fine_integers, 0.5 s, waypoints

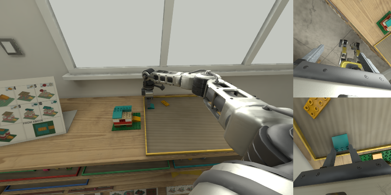R 549 -346 39, 0 0 -100, -87 49 0, 40. L 338 221 397, 0 0 -100, 0 -100 0, 110. Base. Head -33 35. Camera 114 -48 458, 69 -45 -57, -54 -84 0
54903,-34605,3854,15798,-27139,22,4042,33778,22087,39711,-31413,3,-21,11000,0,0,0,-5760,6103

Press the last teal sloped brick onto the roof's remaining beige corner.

54844,-34328,5654,15924,-27078,39,3035,33733,22126,39714,-31412,3,-19,11000,0,1,1,-5754,6104
